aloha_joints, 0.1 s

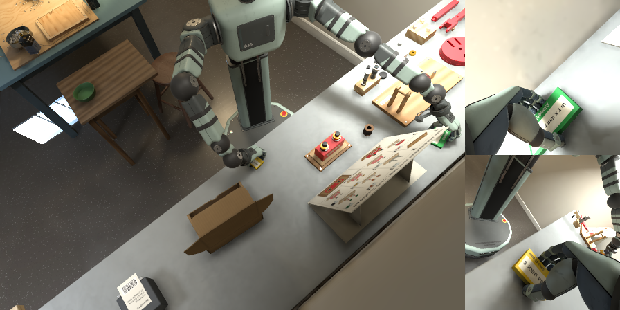R joints 107 22 23 79 -3 -53 -125, 483 -156 12, 1 2 -100, -48 88 2, 45, tips 12 7 105, 18 65 106, 3 66 105, -11 66 103. L joints 80 33 39 14 25 -21 -35, 642 557 12, 2 2 -100, -82 -57 -3, 61, tips 12 0 104, 17 -73 106, 3 -74 105, -10 -72 102. Torso joints 773. Base. Camera 1057 -244 1170, -48 1 -88, 29 95 -15
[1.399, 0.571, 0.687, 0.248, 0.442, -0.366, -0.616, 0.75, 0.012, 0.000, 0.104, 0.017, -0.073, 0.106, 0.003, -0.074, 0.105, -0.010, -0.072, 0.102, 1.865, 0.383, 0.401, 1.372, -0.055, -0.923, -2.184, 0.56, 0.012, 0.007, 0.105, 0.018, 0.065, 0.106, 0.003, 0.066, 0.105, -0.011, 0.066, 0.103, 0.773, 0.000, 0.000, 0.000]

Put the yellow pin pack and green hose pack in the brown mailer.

[1.375, 0.554, 0.617, 0.211, 0.394, -0.400, -0.541, 0.48, 0.013, -0.023, 0.103, 0.017, -0.064, 0.106, 0.003, -0.069, 0.105, -0.010, -0.070, 0.102, 1.850, 0.382, 0.406, 1.360, -0.058, -0.931, -2.182, 0.37, 0.013, 0.011, 0.104, 0.018, 0.063, 0.106, 0.003, 0.063, 0.105, -0.011, 0.064, 0.103, 0.773, 0.000, 0.000, 0.000]
